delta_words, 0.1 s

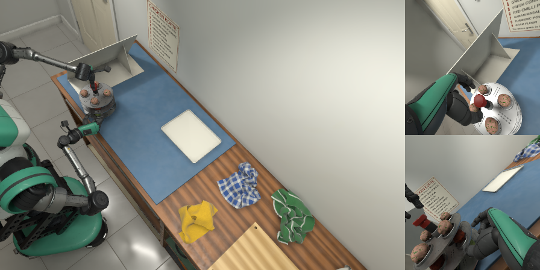R -404 1250 830, 0 24 97, 100 0 0, 30, tips 15 16 124, 15 77 126, 6 44 74, -10 40 66, -21 39 59. L -413 1108 933, -1 100 4, 33 4 -94, 56, tips 15 -12 124, 24 -82 126, 6 -83 125, -10 -40 66, -21 -39 60. Base. Camera 1354, 11 85 51, 99 -13 0

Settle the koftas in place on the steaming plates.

R up 1 away 6t500500500i500500500m500500499r500500500l500500499 L right 0t500500500m500500500r500500500l500500500 B500500500
